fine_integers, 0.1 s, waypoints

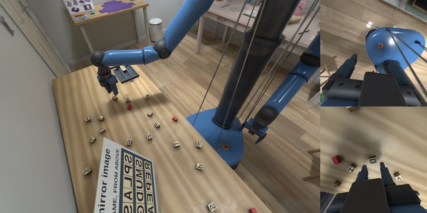R 542 -517 846, 0 0 -100, 30 -95 0, 38. L 134 211 625, 0 0 -100, -8 -100 0, 94. Base. Camera 777 141 1448, -43 -47 -77, -68 73 -6
54237,-51652,84567,-31056,-4728,22,3772,13358,21105,62483,-31380,1292,41,9400,0,0,0

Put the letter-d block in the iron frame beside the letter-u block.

54253,-51531,82962,-31000,-4938,81,3772,13360,21107,62481,-31435,1268,-83,9400,24,54,-4
